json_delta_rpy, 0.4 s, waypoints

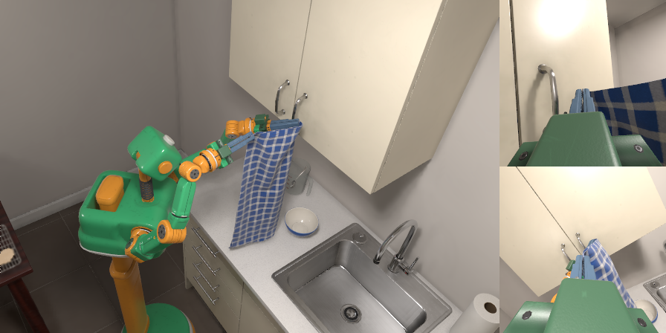R 397 52 667, 67 74 10, 61 -46 -65, 3. L 536 172 654, 93 -6 35, -7 -100 0, 2. Camera 493 -1044 1597, -6 72 -69, 99 14 7

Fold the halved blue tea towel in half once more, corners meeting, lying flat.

{"right": {"position": {"x": 28.5, "y": -28.8, "z": 1.3}, "rotation": {"roll": 1.4, "pitch": -1.4, "yaw": -2.3}, "grip": 0.00}, "left": {"position": {"x": 29.6, "y": -28.9, "z": -2.3}, "rotation": {"roll": -0.1, "pitch": -3.7, "yaw": -1.5}, "grip": 0.00}}
